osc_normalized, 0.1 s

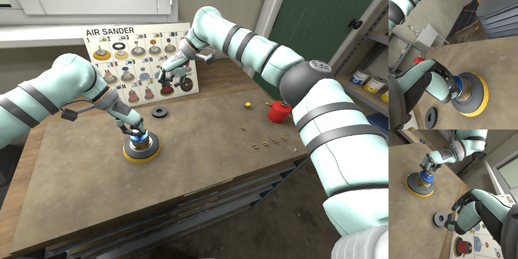R 648 -151 166, 0 1 -100, 18 98 1, 4, tips 14 27 90, 15 51 92, 5 36 62. L 536 -3 93, 0 0 -100, 46 89 0, 0, tips 15 -34 88, 16 -44 89, 5 -37 54. Base. Head -21 36. Camera 194 -32 478, 61 -29 -74, -35 -93 8

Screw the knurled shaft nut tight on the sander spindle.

[0.000, 0.000, 0.000, 0.000, 0.000, 0.000, 0.89, 0.000, 0.000, 0.000, 0.000, 0.000, 0.000, 0.000, 0.000, 0.000, 0.000, 0.000, 0.000, 0.000, 0.000, 0.000, 0.91, 0.001, -0.006, 0.003, 0.000, 0.000, 0.000, 0.000, 0.000, 0.000, 0.000, 0.000, 0.000, 0.000, 0.000]
